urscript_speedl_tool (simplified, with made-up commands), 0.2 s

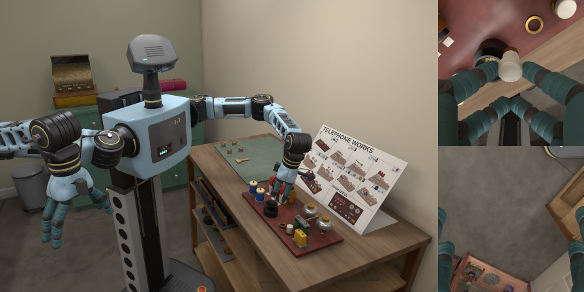R -316 423 531, 0 100 1, 53 -1 85, 112, tips 19 -66 131, 19 66 131, -19 66 131, -19 -66 131. L 214 600 897, -18 98 10, -31 4 -95, 16, tips 18 15 131, 19 -17 131, -19 -7 128, -19 7 128. Base. Camera 735, 0 41 91, 100 1 0

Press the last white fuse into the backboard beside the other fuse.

right: speedl(in_tool([0.000, -0.002, 0.001, 0.00, 0.00, 0.00]), a=5)
right: rq_move(0)
right: set_thumb([0.000, 0.000, 0.000])
right: set_index([0.000, 0.000, 0.000])
right: set_middle([0.000, 0.000, 0.000])
right: set_ring([0.000, 0.000, 0.000])
left: speedl(in_tool([0.041, 0.082, 0.133, 0.00, 0.00, -0.01]), a=5)
left: rq_move(254)
left: set_thumb([0.000, 0.000, 0.000])
left: set_index([0.000, 0.000, 0.000])
left: set_middle([0.000, 0.000, 0.000])
left: set_ring([0.000, 0.000, 0.000])
set_base([0.000, 0.000, 0.00])
